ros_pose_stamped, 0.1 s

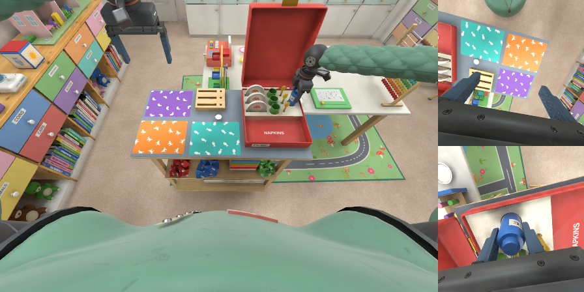R 753 -380 844, 0 0 -100, -100 1 0, 41. L 579 202 1162, 0 0 -100, 0 100 0, 110. Base. Head 0 60. Camera 129 -1 1454, 49 0 -87, 0 -100 0
right_pose: {position: {x: 0.7535, y: -0.3796, z: 0.8442}, orientation: {x: -0.702, y: 0.712, z: 0.000, w: 0.001}}
right_gripper: {position: 0.0410}
left_pose: {position: {x: 0.5787, y: 0.2016, z: 1.1625}, orientation: {x: 0.000, y: 1.000, z: 0.000, w: 0.001}}
left_gripper: {position: 0.1100}
base: {forward: 0.0000, left: 0.0000, turn_left: 0.000}
head: {pan: 0.000, tilt: 1.051}

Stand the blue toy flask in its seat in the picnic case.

right_pose: {position: {x: 0.7535, y: -0.3792, z: 0.8355}, orientation: {x: -0.702, y: 0.712, z: -0.001, w: 0.001}}
right_gripper: {position: 0.0372}
left_pose: {position: {x: 0.5787, y: 0.2014, z: 1.1626}, orientation: {x: 0.000, y: 1.000, z: 0.000, w: 0.001}}
